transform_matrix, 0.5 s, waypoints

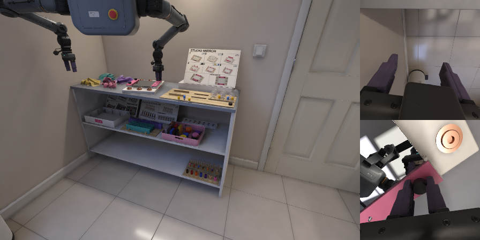R 471 -216 885, 0 0 -100, 80 -60 0, 25. L 301 450 991, 0 0 -100, -53 -85 0, 76. Base. Camera -1108 -375 1239, 90 -2 -44, -2 -100 1
right matrix: 0.601 0.799 -0.001 0.471 0.799 -0.601 -0.002 -0.216 -0.002 0.000 -1.000 0.885; gripper: 0.025
left matrix: 0.846 -0.532 0.001 0.301 -0.532 -0.846 0.001 0.450 0.001 -0.002 -1.000 0.991; gripper: 0.076
base: 0.000 0.000 0.000

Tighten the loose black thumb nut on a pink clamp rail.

right matrix: 0.987 -0.161 -0.003 0.471 -0.161 -0.987 -0.002 -0.216 -0.003 0.002 -1.000 0.884; gripper: 0.000
